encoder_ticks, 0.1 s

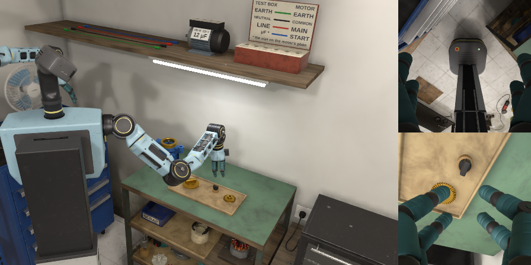R joints -32 39 64 94 40 -103 -24, 169 -678 127, -5 -14 -99, 94 -35 0, 31, tips 18 -23 131, 19 23 131, -19 23 131, -19 -23 131. L joints 144 8 -131 79 -31 81 -44, 473 42 416, 0 0 -100, 0 -100 0, 112, tips 19 66 131, 19 -66 131, -19 -66 131, -19 66 131. Torso joints 813. Base. Camera -1115 -223 1038, 86 -23 -46, -24 -97 4
1681,2492,2772,3117,2504,877,1774,31,18,-23,131,19,23,131,-19,23,131,-19,-23,131,3684,2135,553,2950,1692,2967,1543,112,19,66,131,19,-66,131,-19,-66,131,-19,66,131,813,0,0,2048

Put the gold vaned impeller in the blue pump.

1684,2488,2811,2971,2469,941,1803,31,18,-23,131,19,23,131,-19,23,131,-19,-23,131,3683,2134,552,2950,1692,2967,1543,112,19,66,131,19,-66,131,-19,-66,131,-19,66,131,813,0,0,2048
